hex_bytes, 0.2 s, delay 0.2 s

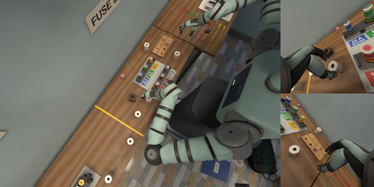R 306 708 627, 0 100 0, -93 0 37, 47, tips 12 10 105, 18 69 106, 3 69 106. L 70 788 222, 0 100 0, 99 0 -13, 47, tips 13 -10 104, 18 -69 105, 3 -69 105. Base. Camera 860, 2 95 30, 100 -2 0

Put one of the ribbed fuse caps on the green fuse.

8008008008008008006A98008008008008008008008008007FA7FD8388008008006A0800800800800800800800800800800800800
